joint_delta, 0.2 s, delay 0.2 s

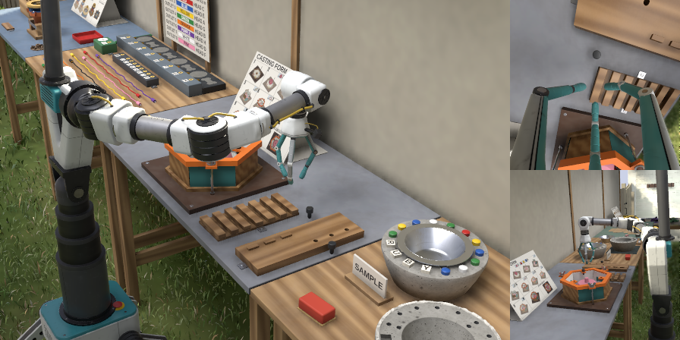R joints 106 70 -97 80 -86 96 26, 542 -456 110, -2 2 -100, -96 27 3, 42, tips 0 -27 200, 24 14 200, -24 14 200. Torso joints 305. Base. Camera -581 -1978 1138, 48 74 -47, 84 -55 -1

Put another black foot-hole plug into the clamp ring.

R457514491413478444438501t500500500i499500500m500500500 B500500500
